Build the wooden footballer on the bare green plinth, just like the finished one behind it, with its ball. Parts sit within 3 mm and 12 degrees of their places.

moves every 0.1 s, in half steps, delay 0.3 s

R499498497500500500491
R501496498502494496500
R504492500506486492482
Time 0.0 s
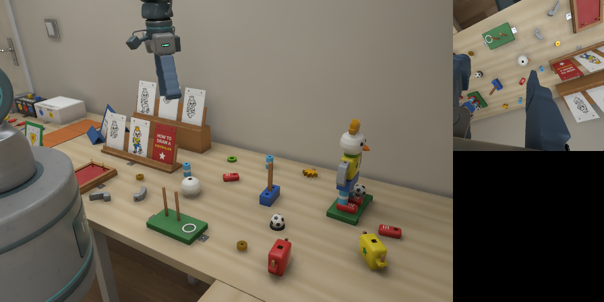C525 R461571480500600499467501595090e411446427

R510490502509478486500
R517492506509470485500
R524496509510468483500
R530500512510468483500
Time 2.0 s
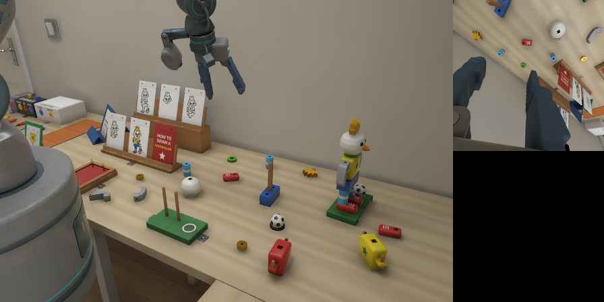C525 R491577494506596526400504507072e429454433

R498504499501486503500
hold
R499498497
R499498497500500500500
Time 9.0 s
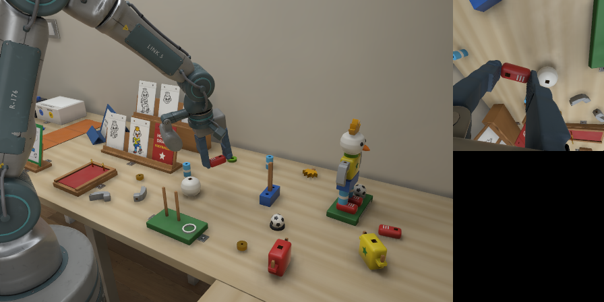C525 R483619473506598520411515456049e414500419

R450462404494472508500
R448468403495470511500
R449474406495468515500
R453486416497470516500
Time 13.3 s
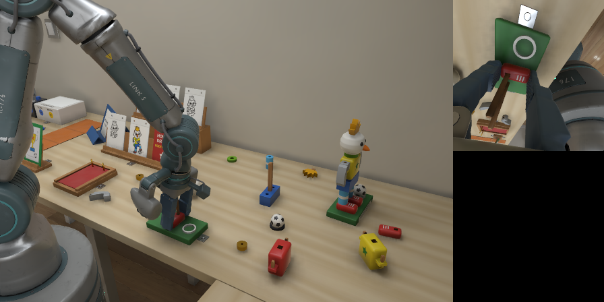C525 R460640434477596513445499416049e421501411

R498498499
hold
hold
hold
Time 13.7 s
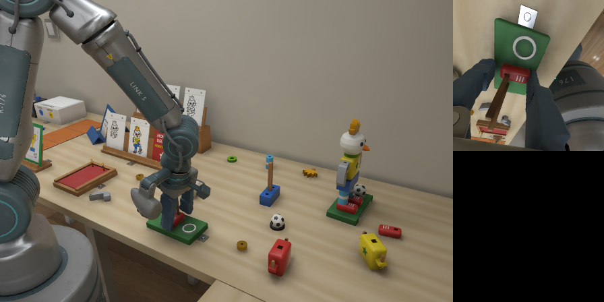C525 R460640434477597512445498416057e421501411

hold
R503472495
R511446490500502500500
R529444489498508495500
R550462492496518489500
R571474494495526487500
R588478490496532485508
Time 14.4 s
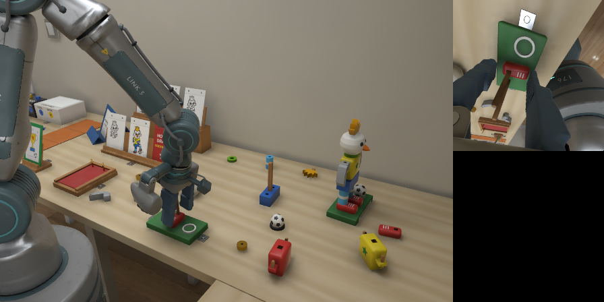C525 R462633432478597513444498417057e415499409

R598480488497534483500
R605482487498534481515
R610484487500534482500
R613486489503534484500
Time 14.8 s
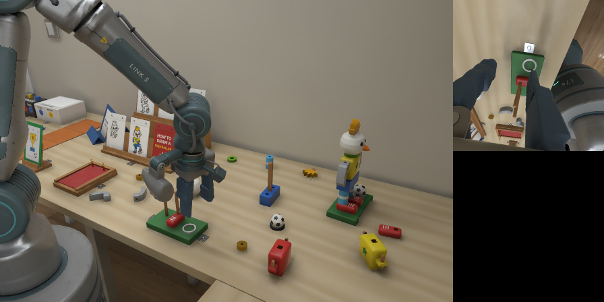C525 R478628431490599513429502430063e417500408

R612486486504532486500
R612486486506532487500
R612488486510532489500
R612490486511530492500
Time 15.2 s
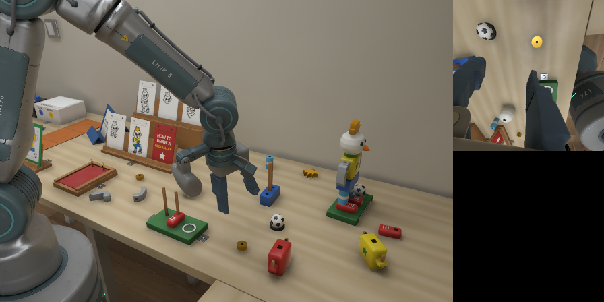C525 R502625428505599514414511450072e427503407

R612490486511530494500
R610492487515530496500
R610494487517530497500
R610494487519530498500
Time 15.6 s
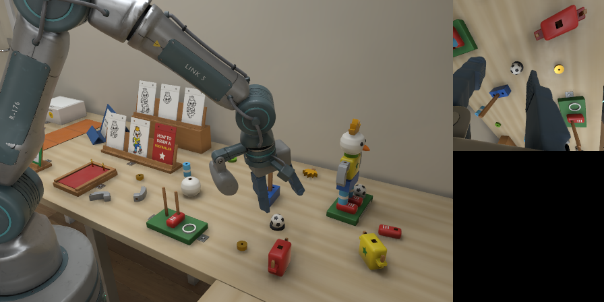C525 R526623424514597518406519471072e440509406

R610496487522530501500
R609500489522530504500
R607506493523528507500
R600510498525528507500
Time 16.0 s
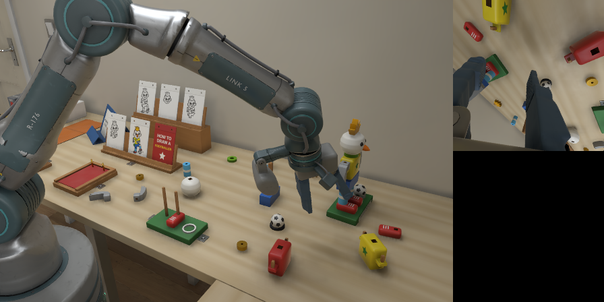C525 R550622421519595526402521496072e455520403

R590518502524526509500
R577524509524524509500
R559532516522522510500
R539534520520518509500
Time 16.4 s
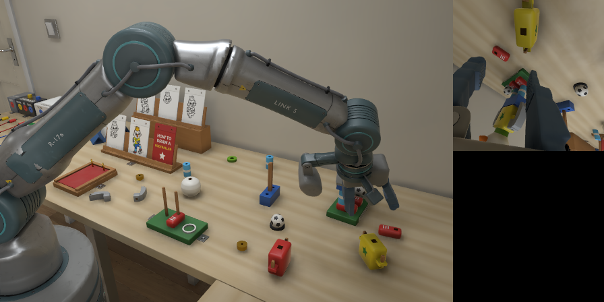C525 R573624420520591538403513519072e471538398

R522532524513512506500
R510528520508508502500
R502516514504504500500
hold
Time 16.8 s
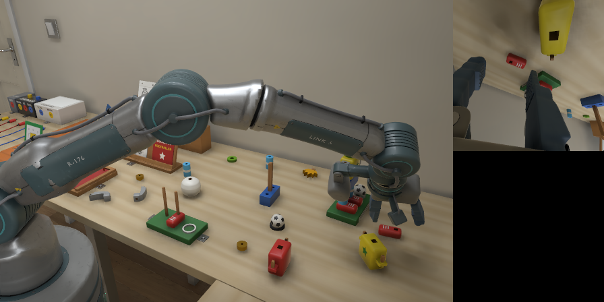C525 R584631423519586548406501534072e480554397

hold
hold
hold
hold
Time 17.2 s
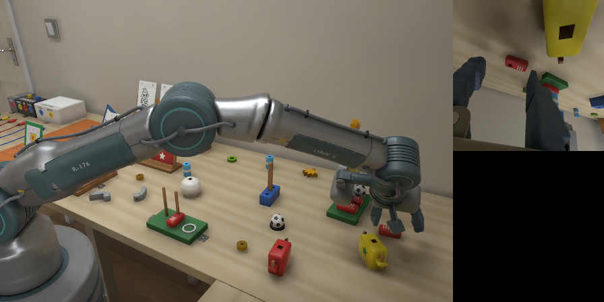C525 R586634425519585550407500537072e481556397

R496496505
hold
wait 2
R503512508500506500497
R508526517500510500493
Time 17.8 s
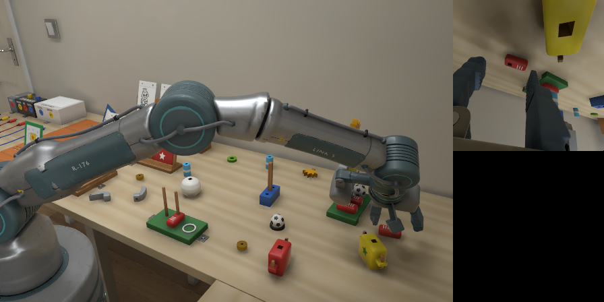C525 R585634425519585550407500537072e481555398

R509532519
R508526517498502499497
R507520514
R504516511500500500493
R502506505
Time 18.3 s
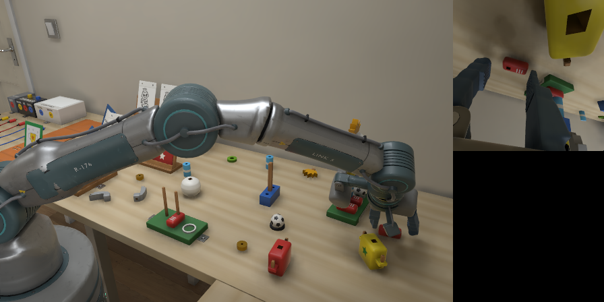C525 R587640428521585549409500541062e482559400

R502500501
hold
hold
hold
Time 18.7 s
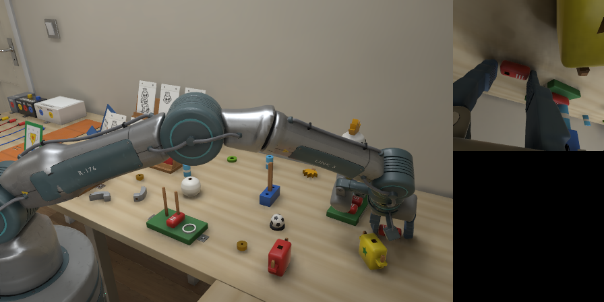C525 R589643430521585548409499541055e483562400

R497496501501500498485
hold
hold
hold
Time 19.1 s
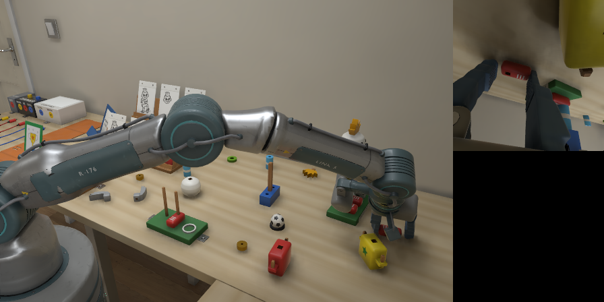C525 R589643430522585549409500541055e483562400

hold
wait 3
R487472500
R474448499498498499500
R452436495492494494500
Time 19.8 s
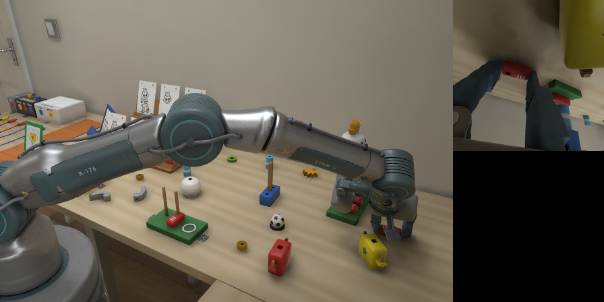C525 R589643430522585549409500541049e483562400

R431444492485486491500
R417450492477480487500
R410456494475478488500
R403462495475476488500
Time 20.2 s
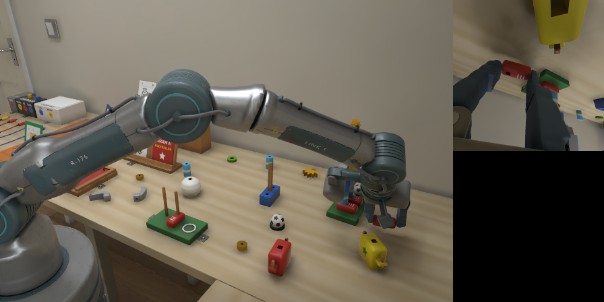C525 R580632429523586545407506536049e475544401

R398464497474474490500
R395468498475474493500
R393470499477474493500
R391474502479472497500
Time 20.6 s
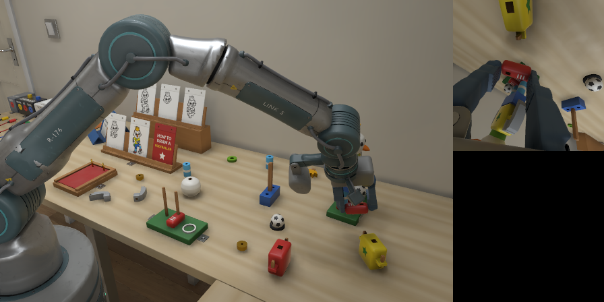C525 R560624427525591534404520517049e459524404

R390476504480472500500
R390480504483472503500
R389482506485472504500
R390482508489472506500
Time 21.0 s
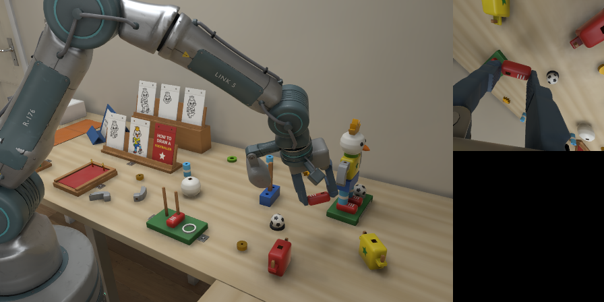C525 R538619428523594524403525495049e441510406

R389482510489472508500
R389484510492470512500
R388486512493470515500
R388484514497470516500
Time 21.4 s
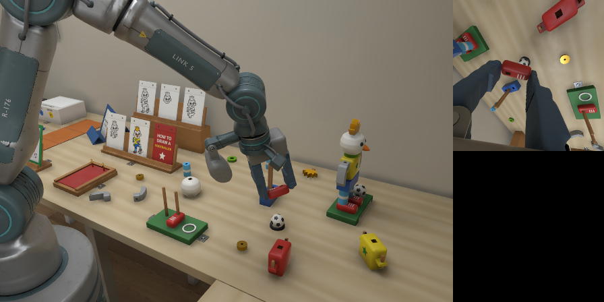C525 R514616429516597519406521473049e425502406

R387484516500468518500
R389484517504468520500
R392484518505470522500
R399484519507470523500
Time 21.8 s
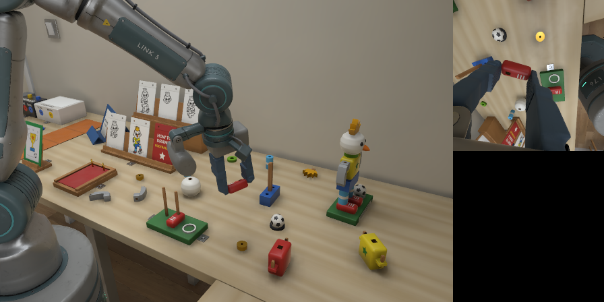C525 R491613432502598519413511452049e411498406

R403486519511470523500
R407488519513470524500
R416488518515472525500
R431492516516474523500
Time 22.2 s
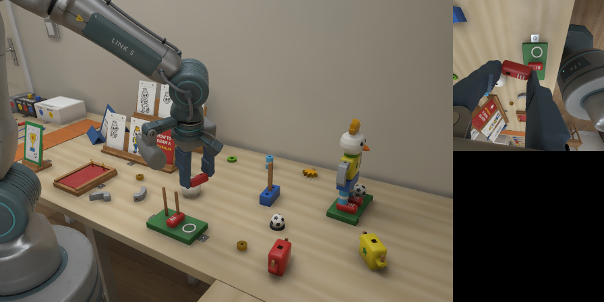C525 R469610436483596522425502434049e403496405

R443498513515478520500
R460506510514480518500
R477512507513484515500
R489520504508490511500
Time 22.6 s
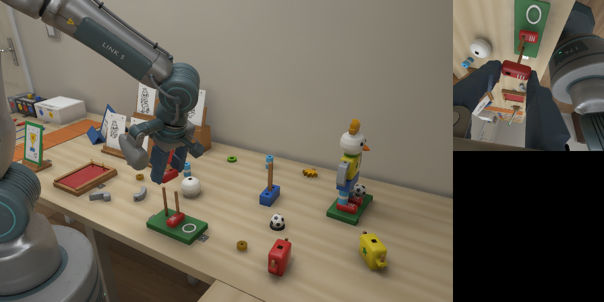C525 R454609439464590527438499421049e402496405

R496524500
R496516498
hold
hold
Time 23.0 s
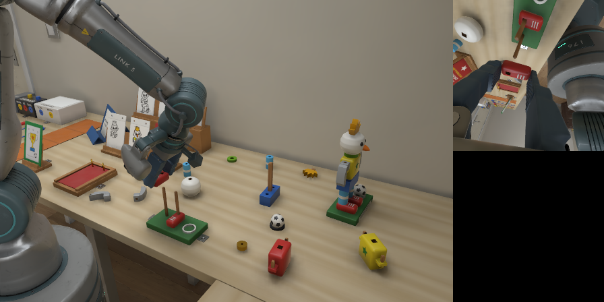C525 R451614440455584529445500416049e409497406

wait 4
R501500498
hold
R498498499
hold
